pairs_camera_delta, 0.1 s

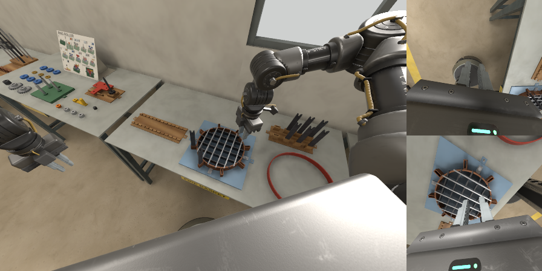R 172 -7 619, 0 60 80, 31 76 -57, 24. L -493 107 507, 0 60 80, 63 -62 47, 18. Base. Head -15 53. Camera 692, 0 -60 -80

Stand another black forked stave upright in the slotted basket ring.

R: position x=+57 y=-12 z=+12 rotation rx=+0.0 ry=+4.8 rz=+6.4 | L: position x=+1 y=+0 z=+0 rotation rx=+0.0 ry=-0.1 rz=+0.0 | base forward=+0 left=+0 turn_left=+0.0
